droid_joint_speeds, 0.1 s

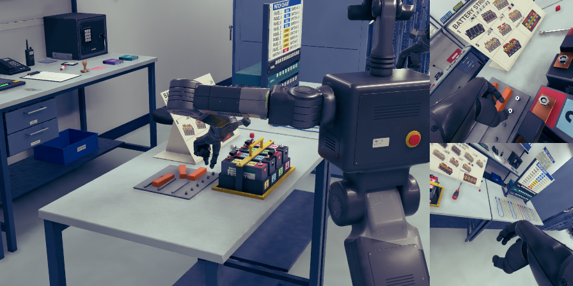R joints 74 84 -38 119 90 -89 25, 369 -369 353, 1 0 -100, 99 17 1, 32, tips 15 24 124, 24 71 126, 6 70 125, -10 40 66, -22 39 60. L joints 97 63 -123 111 36 -54 90, 485 336 64, 7 2 -100, -96 -28 -7, 7, tips 15 -31 124, 15 -63 125, 7 -44 74, -10 -40 66, -22 -39 59. Torso joints 378. Base. Camera -1399 940 792, 90 -30 -31, -31 -95 0

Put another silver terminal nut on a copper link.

[0.00, 0.00, 0.00, 0.00, 0.00, 0.00, 0.00, 0.67, 0.000, 0.000, 0.000, 0.000, 0.000, 0.000, 0.000, 0.000, 0.000, 0.000, 0.000, 0.000, 0.000, 0.000, 0.000, -0.01, 0.02, -0.01, 0.00, -0.02, 0.02, 0.00, 0.93, 0.000, 0.000, 0.000, 0.000, 0.000, 0.000, 0.000, 0.000, 0.000, 0.000, 0.000, 0.000, 0.000, 0.000, 0.000, 0.000, 0.000, 0.000, 0.00]
